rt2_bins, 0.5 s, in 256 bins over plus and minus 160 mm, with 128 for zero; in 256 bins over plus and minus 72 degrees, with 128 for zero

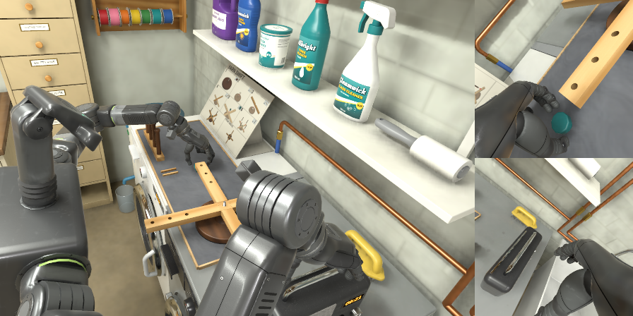R 439 -400 333, 0 0 -100, 100 0 0, 96, tips 15 -12 123, 21 106 124, 4 106 125, -13 107 122, -28 104 102. L 522 313 50, 0 0 -100, -92 40 0, 48, tips 15 -15 124, 24 -78 125, 7 -79 125, -10 -41 66, -22 -40 59. Base. Camera 167 -611 762, 41 72 -57, 89 -44 8

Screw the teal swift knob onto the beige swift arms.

0 128 128 128 128 128 128 0 128 128 128 128 128 128 128 128 128 128 128 128 128 128 128 128 129 120 128 128 128 127 128 128 128 128 128 128 128 128 128 128 128 128 128 128 128 128 128 128
